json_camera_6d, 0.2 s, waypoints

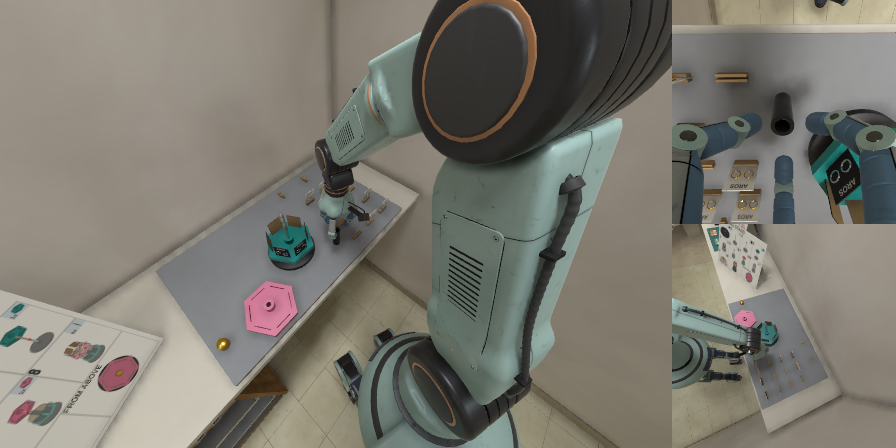R 0 4 667, -1 59 81, -95 24 -19, 44, tips 0 -30 146, 26 15 147, -26 15 147. Base. Camera 1498, 0 -59 -81
{"arm": {"position": [0.000, 0.004, 0.667], "rotation": [0.308, 0.768, -0.561, -0.951, 0.245, -0.188], "gripper": 0.044, "thumb": [0.000, -0.030, 0.146], "index": [0.026, 0.015, 0.147], "middle": [-0.026, 0.015, 0.147]}, "base": [0.000, 0.000, 0.000]}

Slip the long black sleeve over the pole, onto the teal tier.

{"arm": {"position": [0.002, 0.007, 0.670], "rotation": [0.308, 0.768, -0.562, -0.951, 0.248, -0.184], "gripper": 0.044, "thumb": [0.000, -0.030, 0.146], "index": [0.026, 0.015, 0.147], "middle": [-0.025, 0.015, 0.147]}, "base": [0.000, 0.000, 0.000]}
